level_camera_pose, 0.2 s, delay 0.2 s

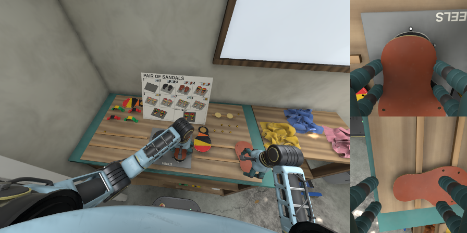R 347 612 177, 0 99 17, 11 -17 98, 73, tips 19 -45 131, 19 45 131, -19 45 131, -19 -45 131. L 31 653 266, -1 100 0, -99 -1 16, 58, tips 18 36 131, 19 -38 131, -19 -41 131, -19 41 131. Base. Head 6 53. Camera 1565, 0 80 60, 100 0 0
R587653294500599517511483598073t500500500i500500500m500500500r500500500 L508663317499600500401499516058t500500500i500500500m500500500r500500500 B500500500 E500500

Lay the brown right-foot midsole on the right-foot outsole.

R587653294501599517511483598074 L507667317501600502401501516043t500487498i500521496m500520498r500480498
